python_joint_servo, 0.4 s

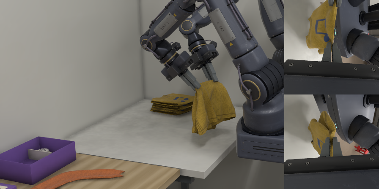R joints -39 31 -18 105 19 77 123, 299 -13 995, -52 26 -81, -80 18 57, 6. L joints -21 30 -12 101 10 87 -84, 323 95 995, -60 -24 -76, -80 19 57, 3. Torso joints 499. Base. Camera -308 1589 1362, 48 -85 -23, -87 -48 -5
right.servo_j([-0.677, 0.537, -0.312, 1.830, 0.324, 1.349, 2.142])
right.gripper.move(0.006)
left.servo_j([-0.374, 0.529, -0.202, 1.759, 0.168, 1.514, -1.462])
left.gripper.move(0.003)
torso.move(0.499)
base.move(0.000, 0.000, 0.000)

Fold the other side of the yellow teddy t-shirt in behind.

right.servo_j([-0.684, 0.529, -0.311, 1.849, 0.326, 1.337, 2.145])
right.gripper.move(0.007)
left.servo_j([-0.374, 0.521, -0.202, 1.775, 0.167, 1.506, -1.463])
left.gripper.move(0.000)
